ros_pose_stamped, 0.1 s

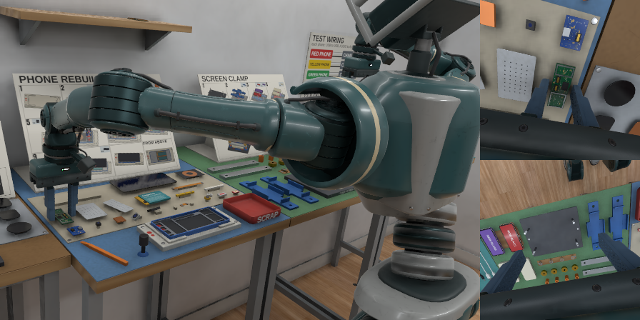R 312 -272 271, 0 0 -100, 0 100 0, 110. L 514 462 19, 0 0 -100, 1 100 0, 33. Base. Camera -346 793 460, 68 -67 -31, -67 -73 11
right_pose: {position: {x: 0.3121, y: -0.2723, z: 0.2710}, orientation: {x: 0.000, y: -1.000, z: 0.000, w: 0.000}}
right_gripper: {position: 0.1100}
left_pose: {position: {x: 0.5143, y: 0.4619, z: 0.0187}, orientation: {x: -0.003, y: -1.000, z: -0.002, w: 0.000}}
left_gripper: {position: 0.0334}
base: {forward: 0.0000, left: 0.0000, turn_left: 0.000}

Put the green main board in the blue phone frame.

right_pose: {position: {x: 0.3123, y: -0.2721, z: 0.2710}, orientation: {x: 0.000, y: -1.000, z: 0.000, w: 0.000}}
left_pose: {position: {x: 0.5143, y: 0.4618, z: 0.0189}, orientation: {x: -0.003, y: -1.000, z: -0.002, w: 0.000}}
left_gripper: {position: 0.0230}
base: {forward: -0.0001, left: 0.0002, turn_left: 0.000}
